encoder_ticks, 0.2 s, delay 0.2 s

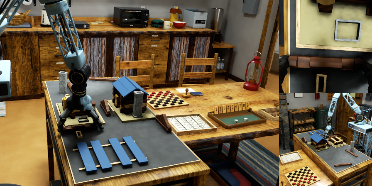R joints 49 36 18 131 -6 21 -28, 458 -211 899, -1 17 -98, 100 1 0, 143, tips 0 -84 177, 30 105 171, 0 82 179, -30 105 171. Torso joints 578. Camera 226 -1469 1564, 37 86 -36, 93 -37 7
2602,2454,2252,3539,1978,2281,1726,143,0,-84,177,30,105,171,0,82,179,-30,105,171,578

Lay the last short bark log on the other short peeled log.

2604,2374,2289,3558,2011,2340,1737,128,0,-51,182,30,97,176,0,28,181,-30,96,176,578
